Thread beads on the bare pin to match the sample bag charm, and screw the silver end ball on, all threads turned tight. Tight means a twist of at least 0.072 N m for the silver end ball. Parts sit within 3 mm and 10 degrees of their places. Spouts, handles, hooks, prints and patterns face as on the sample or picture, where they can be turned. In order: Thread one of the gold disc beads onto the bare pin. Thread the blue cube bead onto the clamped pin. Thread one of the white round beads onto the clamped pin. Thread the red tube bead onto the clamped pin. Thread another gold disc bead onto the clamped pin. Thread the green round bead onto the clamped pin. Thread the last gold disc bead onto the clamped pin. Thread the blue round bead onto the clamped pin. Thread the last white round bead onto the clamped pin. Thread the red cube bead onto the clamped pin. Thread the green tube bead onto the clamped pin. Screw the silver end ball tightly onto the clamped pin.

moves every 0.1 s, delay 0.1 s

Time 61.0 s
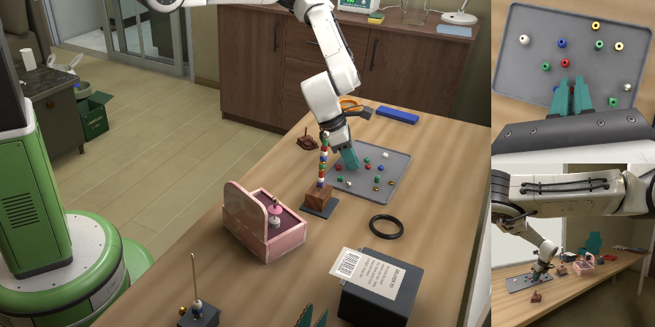C534 R572658484548587493486500401011e532562557

R500486500
R499474498
R497464496
R494454491e501467498
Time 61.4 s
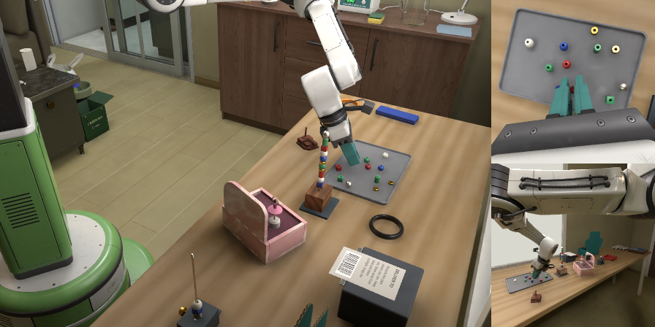C534 R571648483548587493485500401011e532555558

R490450485e502465493
R486450479e503467488
R484452477
R481454474
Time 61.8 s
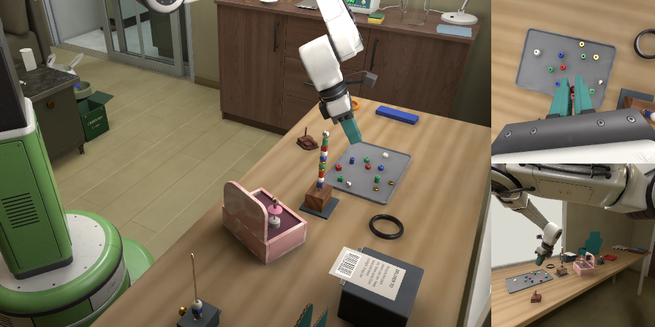C534 R567630476548587493486500401011e533541554

R480455473
R478458470
R477461467e504476470
R474465464e504477465
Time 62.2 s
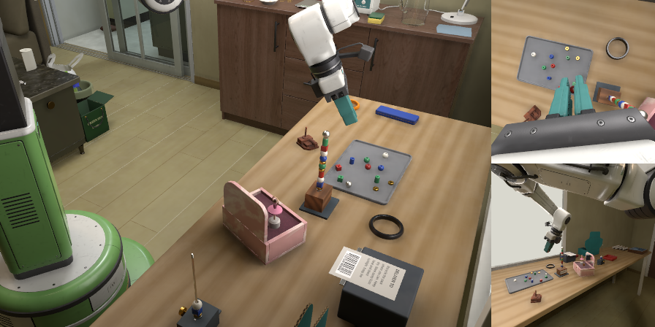C534 R558612465548587493486500401011e534531545

R473468462
R471474461
R469479459
R467485457e502492449
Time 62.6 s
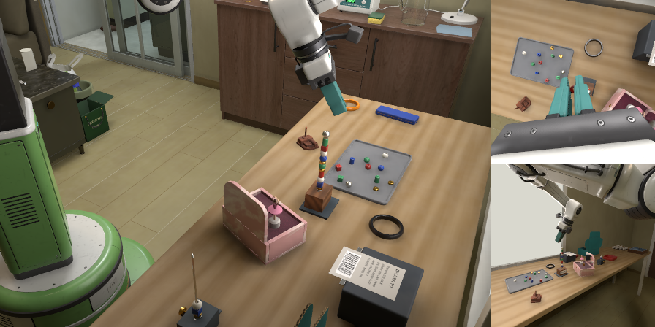C534 R545599446548588493486500401011e536525528

R467489456e499493445
R466493456e497497445
R466496455e494501443
R465498455e492503445
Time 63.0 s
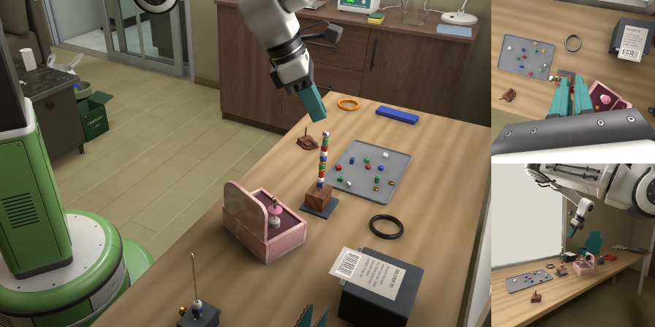C534 R532595430548587493486500401011e535523505

R465499456e489505446
R466501456500500500500e485506446
R466502455e482507447
R465503456e479508448
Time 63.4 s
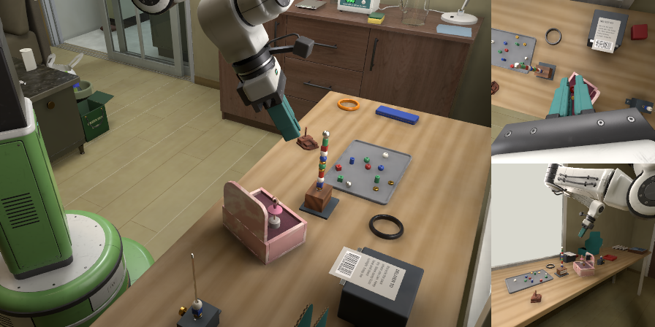C534 R516596409548588494486500401011e529525482

R465504456e477509451
R466506456e473509452
R466506456
R465506456
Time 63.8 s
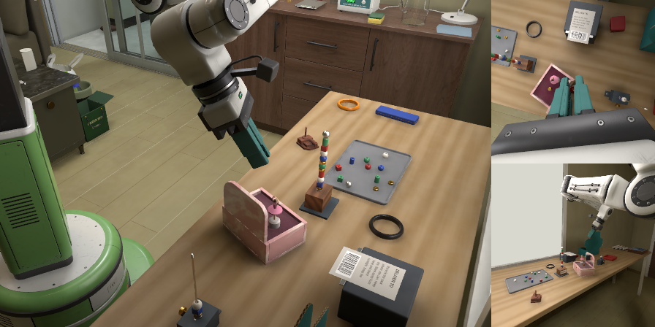C534 R501598390548588494486500401011e518529461

R465507456
R466508456
R467510458e460513463
R471514464e463514469
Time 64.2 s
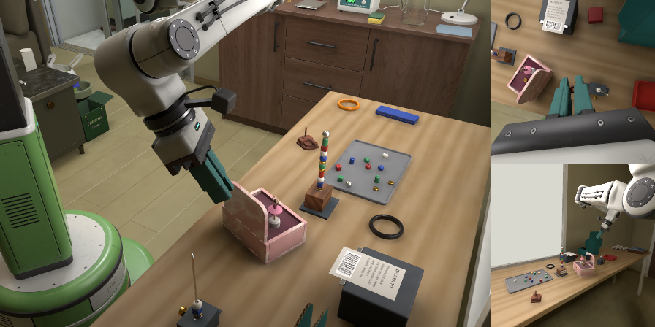C534 R488601374548588494486501401011e502536444

R477517471e469515476
R486517482
R494514491
R498508497
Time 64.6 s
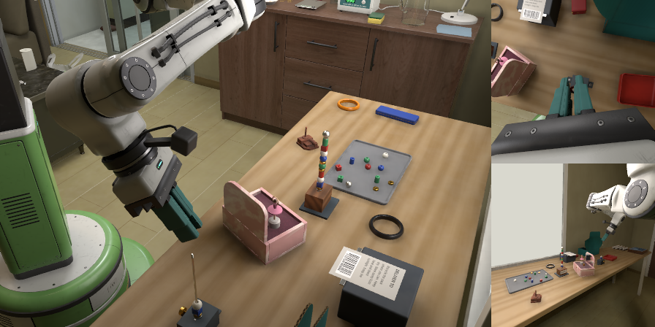C534 R480607364548587494486501401011e493541437

hold
hold
hold
R505502500
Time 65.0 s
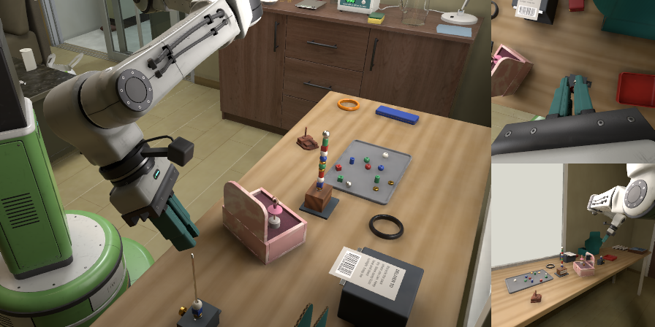C534 R480609363548588493486500401011e493542437

R508505499
R507508499
R503509500
R501511500
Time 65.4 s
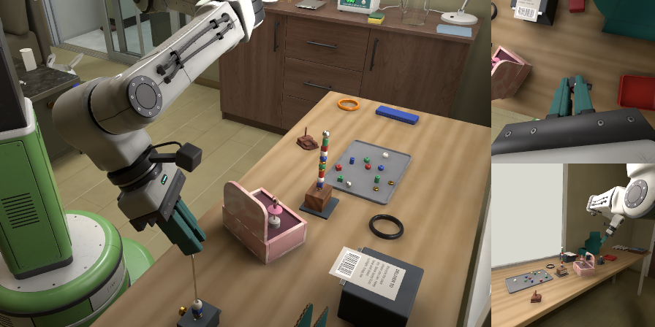C534 R482612363548587493486500401011e494544437

R500513500
R499520500
R500527500e497513497
R500534500e496516497
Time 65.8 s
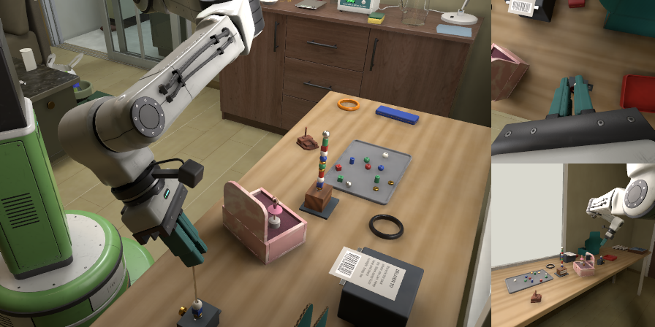C534 R482620363548588493486500401011e493548437

R500536500
R500537501
R500534501
R500526500
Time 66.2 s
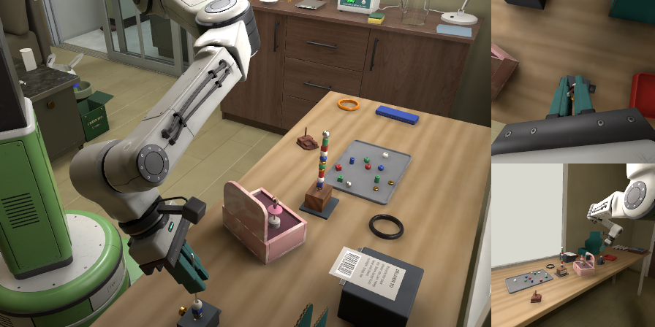C534 R482635363548587493486500401011e492557436

R500517500
R500508500
hold
hold
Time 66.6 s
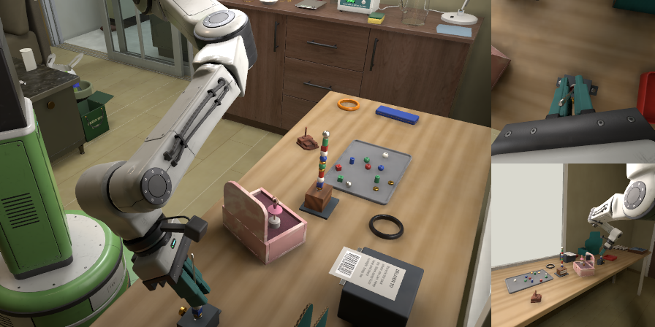C534 R482640363548588493486500401011e491560436

hold
R500499500500500500513
hold
R499500500
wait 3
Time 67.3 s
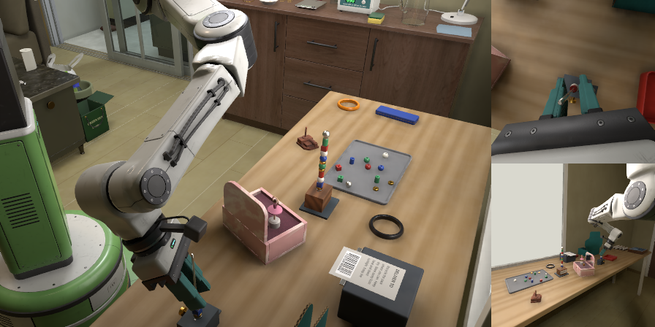C534 R482640363548588493486500401024e491560435

R500496500
R500491500
R500481500e503487501
R500469500e505478501
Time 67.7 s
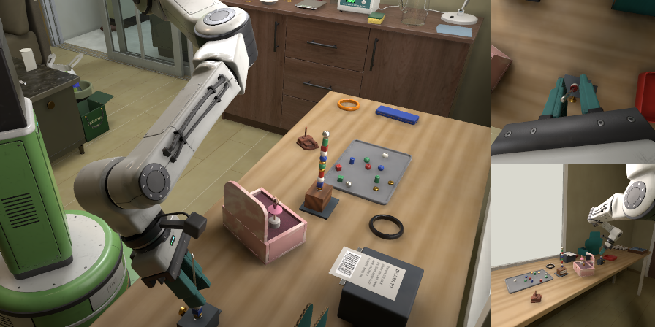C534 R482636363548588493486500401024e492558436

R501457500
R500450500
R502448502
R506451505e509471508
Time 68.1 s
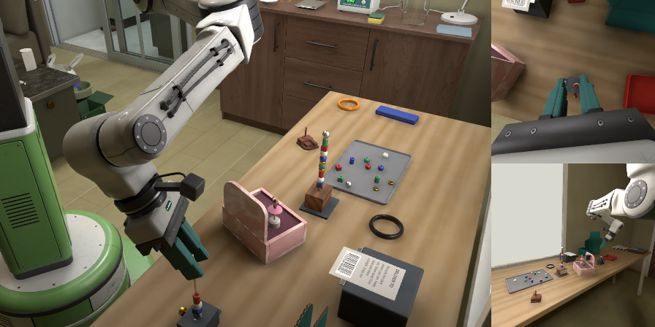C534 R483614364548588493486500401024e494547437

R516461514500501500500e518472514
R528475526500502500500e533478526
R537488534500503500500e541484534
R541495537501504500500e541488538
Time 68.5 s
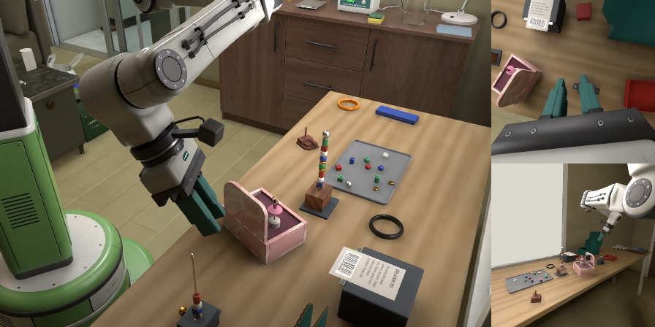C534 R495605375548587491482500402024e507537447

R541498538501504500500e539490541
R541500538500504500500e536492542
R541501537500504500500e533493544
R541501537500504500500e529494544
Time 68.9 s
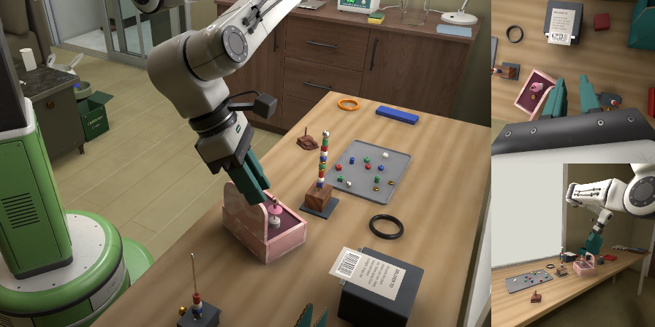C534 R512605391547587488476500403024e522533465

R541502537500503500500e526495545
R541503537501503500500e524496547
R542504537501504500500e521498548
R542505536500504500500e518499549
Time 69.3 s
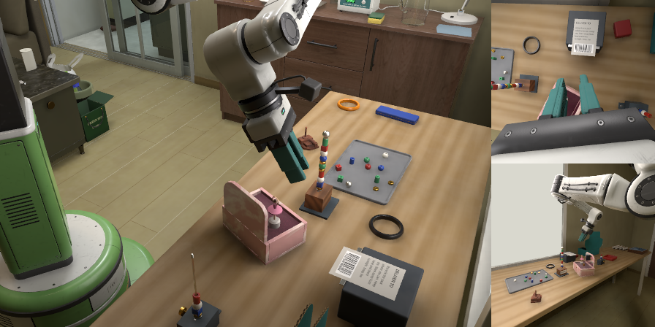C534 R530606406546587486471500404024e532531485

R541507536500504500500e515500548
R541508536500504500500e512501547
R541509536500504500500e510503548
R541511536500504500500e507505545
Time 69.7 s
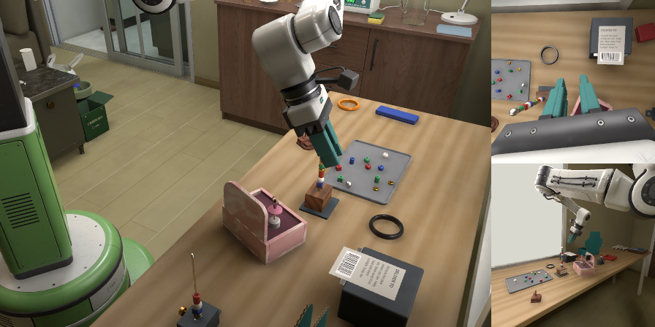C534 R547610421545587483465500406024e538532505

R540513535500503500500
R540516535500503500500
R539518535500504500500
R538520535500504500500e500512537
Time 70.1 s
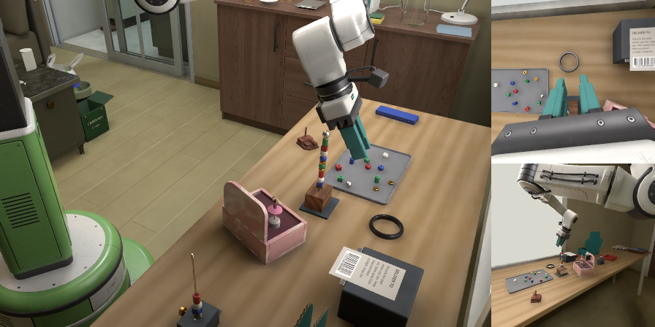C534 R562616434545587481461500408024e539537523

R536522535500504500500e499514533
R536524534500504500500e498516531
R534527534500504500500e497518530
R533528533500504500500e497520525
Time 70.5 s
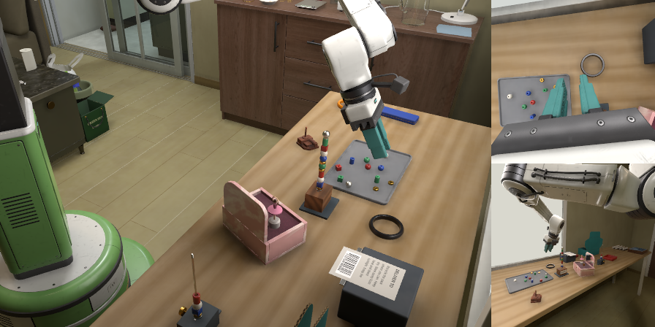C534 R577626448543588478455500411024e539543536

R532530533500504500500e496521524
R531533533500504500500
R527533529500503500500
R521533522500502500500
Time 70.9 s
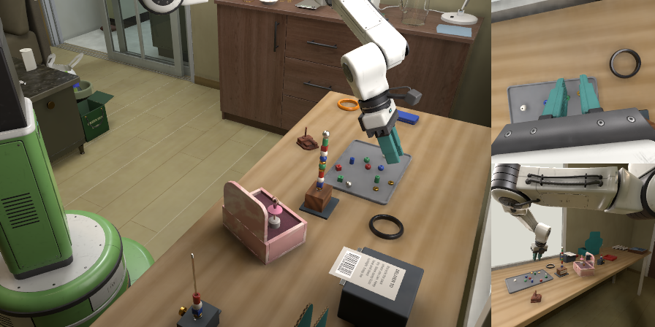C534 R591642463541588476450500413024e537553545

R513528514500502499500
R506521507
R502512502
R500505500
